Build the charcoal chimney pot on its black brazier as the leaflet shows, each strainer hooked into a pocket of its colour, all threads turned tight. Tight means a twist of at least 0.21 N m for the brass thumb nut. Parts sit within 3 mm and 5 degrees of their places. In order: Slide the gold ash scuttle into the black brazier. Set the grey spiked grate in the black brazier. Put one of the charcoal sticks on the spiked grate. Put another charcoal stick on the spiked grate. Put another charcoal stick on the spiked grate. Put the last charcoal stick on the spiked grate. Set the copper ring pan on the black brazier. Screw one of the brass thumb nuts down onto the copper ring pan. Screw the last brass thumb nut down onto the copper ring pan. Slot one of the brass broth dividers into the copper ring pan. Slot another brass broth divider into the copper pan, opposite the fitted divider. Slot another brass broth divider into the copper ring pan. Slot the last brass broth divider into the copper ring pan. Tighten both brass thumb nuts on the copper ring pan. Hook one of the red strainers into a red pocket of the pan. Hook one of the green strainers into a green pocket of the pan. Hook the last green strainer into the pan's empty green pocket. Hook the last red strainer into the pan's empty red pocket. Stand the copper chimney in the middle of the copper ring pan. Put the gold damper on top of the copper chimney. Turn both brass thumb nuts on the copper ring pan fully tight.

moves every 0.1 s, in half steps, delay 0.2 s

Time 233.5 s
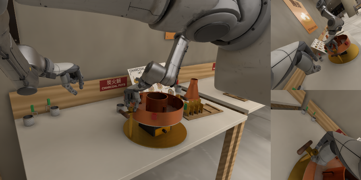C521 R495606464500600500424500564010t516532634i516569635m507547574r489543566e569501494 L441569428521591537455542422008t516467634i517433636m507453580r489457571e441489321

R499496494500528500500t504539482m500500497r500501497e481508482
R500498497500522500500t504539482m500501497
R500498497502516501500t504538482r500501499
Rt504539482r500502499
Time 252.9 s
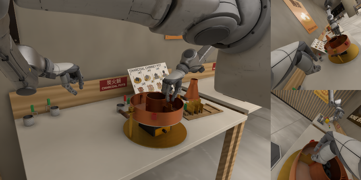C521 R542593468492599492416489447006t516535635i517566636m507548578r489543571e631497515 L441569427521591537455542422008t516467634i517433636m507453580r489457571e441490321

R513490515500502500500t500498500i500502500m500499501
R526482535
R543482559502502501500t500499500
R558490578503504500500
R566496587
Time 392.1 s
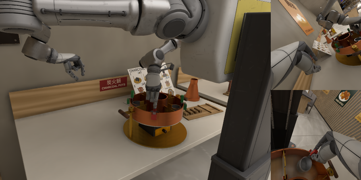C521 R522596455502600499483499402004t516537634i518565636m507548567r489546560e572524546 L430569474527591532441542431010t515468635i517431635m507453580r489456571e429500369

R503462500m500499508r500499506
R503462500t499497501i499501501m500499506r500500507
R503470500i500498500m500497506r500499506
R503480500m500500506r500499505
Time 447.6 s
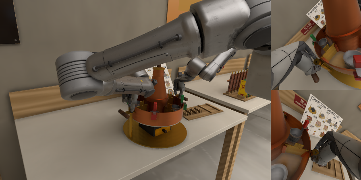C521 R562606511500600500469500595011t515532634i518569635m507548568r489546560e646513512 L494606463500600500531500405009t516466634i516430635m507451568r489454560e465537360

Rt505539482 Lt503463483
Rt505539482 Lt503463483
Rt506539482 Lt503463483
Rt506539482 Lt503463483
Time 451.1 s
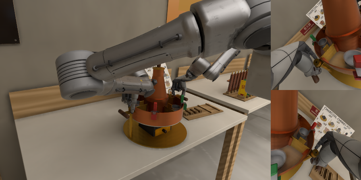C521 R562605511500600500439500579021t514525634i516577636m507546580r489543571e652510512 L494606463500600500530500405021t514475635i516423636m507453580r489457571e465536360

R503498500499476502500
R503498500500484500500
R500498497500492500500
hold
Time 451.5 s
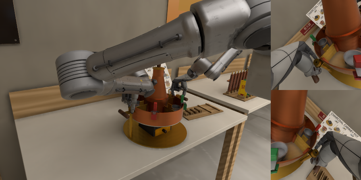C521 R562605511500600500423500564021t514525634i516577636m507546580r489543571e656508512 L494606463500600500530500405021t514475635i516423636m507453580r489457571e465537360

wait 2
Rt500502500i500498500
Rt501505500i500495500
Ri500495500
Rt501504500i500494500
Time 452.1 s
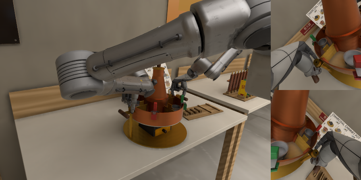C521 R562605511500600500421500561021t514525634i516577636m507546580r489543571e656507512 L494606463500600500530500405021t514475635i516423636m507453580r489457571e465536360

Rt500499500i500494500
Rt500499500i500494500
Rt501508498i501492498
Rt502524493i503478492m500500497r500500498
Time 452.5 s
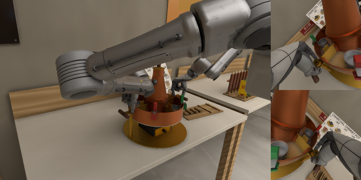C521 R562605511500600500421500561015t515528634i516571636m507546580r489543571e656507512 L494606463500600500530500405021t514475635i516423636m507453580r489457571e465536360

Rt504537485i506466483r500500497
Rt504539483i507463481m500500496r500500497
Rt503531488i506469486m500500497r500500497
R504498501500506500500t503530489i505471487m500500497r500500497e492496501
R504498501500514500500t502526491i504474490m500500497r500500497
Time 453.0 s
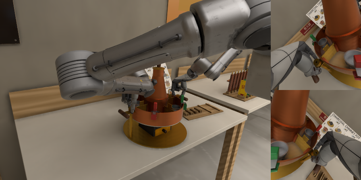C521 R562606511500600500421500561010t515531634i517568635m507547576r489543568e656508512 L494606463500600500530500405021t514475635i516423636m507453580r489457571e465537360

R504498501500530500500t503531488i506470487m500500497r500501497
R503498500500542500500t503534486i506467484m500500497r500501497
R503498500500548500500t504536485i507465483m500500497r500501497
R502498497501550498500t504538483i507465482m500500497r500501497e463516499
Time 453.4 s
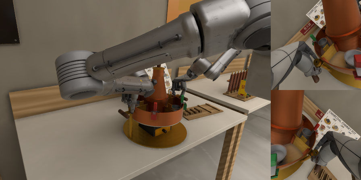C521 R562606511499600500431500573011t515531634i516568635m507547573r489544564e654508512 L494606463500600500530500405021t514475635i516423636m507453580r489457571e465537360

R501498496501550498500t504538483m500501497
R499498494501544498500t504537483r500501499
R501498496500530500500t504538484r500502499
R502498497500518500500t504538483m500501499
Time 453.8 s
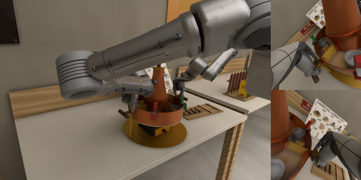C521 R562606512500600500460500592010t515531634i518567635m507547569r489545561e649512512 L494606464500600500530500405021t514475635i516423636m507453580r489457571e465536360

Rt504538483
Rt504538483i505466483
Rt504538483
Rt504538483
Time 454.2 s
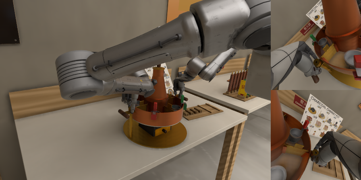C521 R562606512499600500469500595011t515531634i518567635m507549568r489547560e646514512 L494606464500600500530500405021t514475635i516423636m507453580r489457571e465537360

Rt505538483
Rt503526491i503476491
Rt500506499i500494499
Rt500499500i499500500
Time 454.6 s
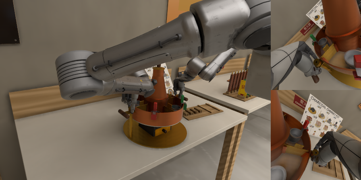C521 R562606512500600500469500595011t515531634i519567635m507549568r489547560e646514512 L494606463500600500530500405021t514475635i516423636m507453580r489457571e465537360

Ri499500500
Rt500499499i499500499
Ri500500499
Rt499497500i499503500
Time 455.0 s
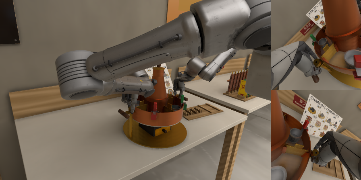C521 R562605511500600500470500595014t515529634i519570636m507549568r489547560e646514512 L494606463500600500530500405021t514475635i516423636m507453580r489457571e465537360

Rt499494500i499507500m500499505r500498504
R501498498t499495501i498508500m500499506r500497507
Rt500498500i498505500m500500506r500497507
Ri499500500m500500507r500499506
Rt500501500m500500506r500499504
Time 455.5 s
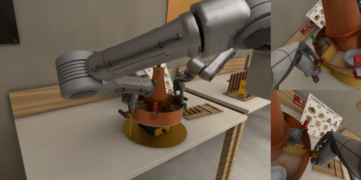C521 R562606511500600500470500596022t514524634i518576635m507548572r489545564e646514512 L494606463500600500530500405021t514475635i516423636m507453580r489457571e465537360

Ri500499500m500499505r500500503
Rm500500502r500500502
Rm500500501
Rt500498500i500502500
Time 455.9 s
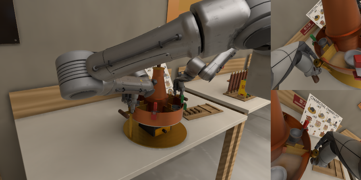C521 R562606511500600500470500596022t514524634i517577635m507547579r489543570e646514512 L494606463500600500530500405021t514475635i516423636m507453580r489457571e465537360

L503498500
L506498499
hold
R501492498 L503490500
R501474498e498478503 L501472498
R501458498500494500500 L501456498500494500500
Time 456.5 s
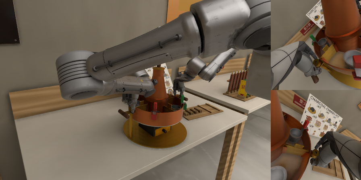C521 R562606511500600500470500596024t514523634i517579635m507547580r489544571e646514512 L495606464500600500530500405021t514475635i516423636m507453580r489457571e465537360

R501454498500480500500 L501454498502482501500
R504460498500470500500 L504460498500470500500
R503460500500464500500 L504462498500464500500
R503460500500462500500e529458502 L503460500500462500500
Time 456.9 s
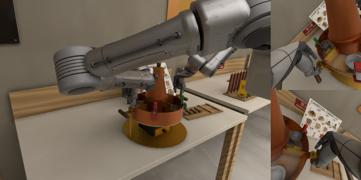C521 R562599511500600500464500593025t514523634i517579635m507547580r489544571e648509512 L494598464500600500535500406021t514475635i516423636m507453580r489457571e464534361

R500460500500462500500e527456501 L502460501500462500500
R501462498499462502500e528460499 L502462501500462500500e506500538
R501470498499462502500 L500470500499462502500e509502540
R501482498500464500500 L503484500499464502500e513510538
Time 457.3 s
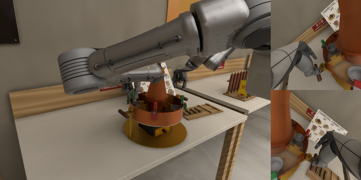C521 R562591511500600500441500580025t514523634i517579635m507547580r489544571e654500513 L495590464501600501559500419021t514475635i516423636m507453580r489457571e465535365

R503508500500472500500 L503506500499472502500
R503524500499482502500 L502524501500482500500
R501526498 L500528500
R500518497500498500500 L501520498
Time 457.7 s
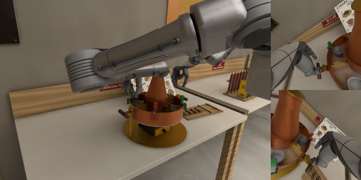C521 R562588511500600500422500563025t514523634i517579635m507547580r489544571e659495512 L495588464500600500577500436021t514475635i516423636m507453580r489457571e467537371

R500510497 L501510496
R500504497 L501504496
hold
R501500498 L501500498500498500500
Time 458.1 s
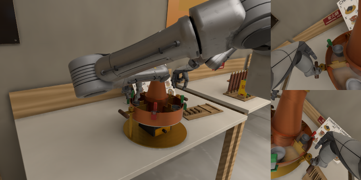C521 R562592512500600500420500560025t514523634i517579635m507547580r489544571e659499512 L495592464500600500579500439021t514475635i516423636m507453580r489457571e468540371

hold
hold
R502518497 L500518497
R502538497 L498538496499500502500
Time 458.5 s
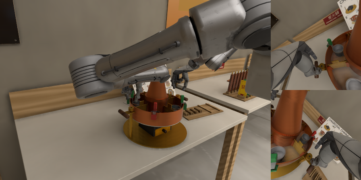C521 R562593512500600500420500560025t514523634i517579635m507547580r489544571e659499512 L495593464500600500580500440021t514475635i516423636m507453580r489457571e469541372

R501546498 L498544496
R501542498 L500540497
R501536498e491528498 L501536498e507512501
R502528497e491522498 L501528498
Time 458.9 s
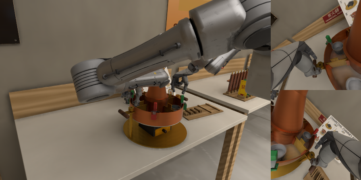C521 R562599512500600500420500560025t514523634i517579635m507547580r489544571e658504512 L494599464500600500580500440021t514475635i516423636m507453580r489457571e470544371

R501516498e493512499 L501516498
hold
hold
hold
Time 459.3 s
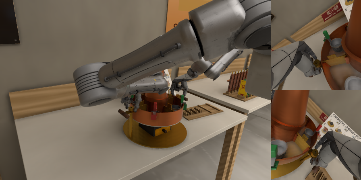C521 R562606512500600500420500560025t514523634i517579635m507547580r489544571e658509512 L494605464500600500580500440021t514475635i516423636m507453580r489457571e471546371

Rt500502500i499499500 Lt500497500i500503500
Rt501505500i500496500 Lt501494500i500506500
Li500506500
Rt501504500i500496500 Lt501494500i500506500
Rt501503500i500496500 Lt500500499i500506500
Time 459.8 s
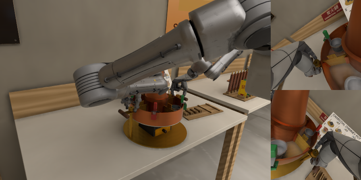C521 R562606512500600500420500560022t514524634i516578635m507547580r489544571e657509512 L494605464500600500580500440018t515473635i516425636m507453580r489457571e471546371

Rt500503500i499496500 L500498497i500506500
Rt501503500i500496500 Lt501490498i501509498
Rt500499500i500495500 Lt503474492i504522491m500500498r500500497
Ri500495500 Lt505461485i507534483m500500496
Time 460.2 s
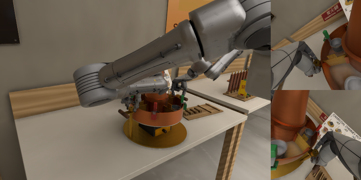C521 R562606512500600500420500560016t515528634i517573635m507547580r489544571e657509512 L494605464500600500580500440014t515471634i516430636m507453580r489457571e471546371

Rt501506499i501494499 Lt505459481i508538480r500500497
Rt501517496i502485495m500500497r500500497 Lt505460482m500500497r500500497
Rt502520495i503482494 Lt505460482m500500497r500500497
R502498497500502500500t502520494i503481493m500500496r500500497 L501498498502502501500t505460482m500500497r500500497
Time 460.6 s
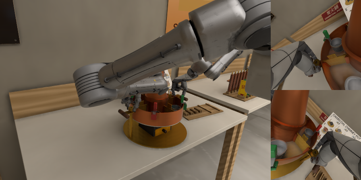C521 R562606512500600500420500560015t515528634i516570636m507547580r489544571e657509512 L494605464500600500580500440010t515469634i516432635m507452576r489457568e471546371

R501498496500508500500t501520494i503481493m500500497r500500497 L501498498500510500500t505460482m500500497r500499497
R501498496500518500500t502523492i504477491m500500497r500500497 L501498498500518500500t505460482m500500497r500499497
R500498497500530500500t503527491i505473490m500500497r500500497 L501498498500532500500t505461482m500500497r500499497
R498498496500542500500t503531488i505470487m500500497r500501497 L500498497500544500500t505460482m500500497r500499497
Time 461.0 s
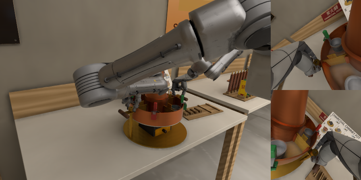C521 R562606512500600500422500562012t515531634i517569635m507548576r489544567e657509512 L494605464500600500579500438010t515468634i516432635m507452573r489456565e471546370

R499498494500550500500t504535486i504466484m500500497r500501497e468524498 L500498497501550498500t505460482m500500497
R498498493500550500500t505538483i502464481m500500497r500501497 L498498499501552498500t505461482m500499497r500499499
R496498495500548500500t505538483i503463481m500500497r500501497 L500498500501550498500t504461482r500498499e479460481
R500498497501544498500t505538483m500500497 L500498500500546500500t505461482
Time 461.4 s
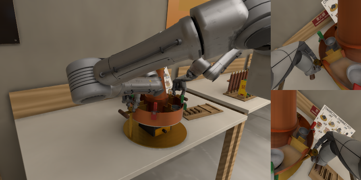C521 R563606512500600499442500581011t515531634i520568635m507548572r489545563e654513512 L494605464499600499559500419010t516468634i516431635m507452569r489455561e467541365

R501498498501530498500t505538483i506464482m500501498r500501499e468510498 L504496501501532498500t504461483
R501498498500518500500t505539483r500501499 L507496501501518498500t504462483
Rt505539482i505465482m500501499 Lt504462483
Rt506539482 Lt504463483
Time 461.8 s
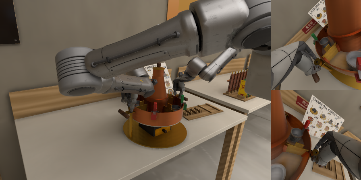C521 R562606512500600499467501594010t515531634i519567635m507548568r489546561e649517511 L493606463499600499533500406009t516467634i516432635m507451567r489453560e464534361

Rt506539482 Lt504463483
Rt506539482 Lt504463483
Rt506539482 Lt504463483
Rt506539482 Lt504463483
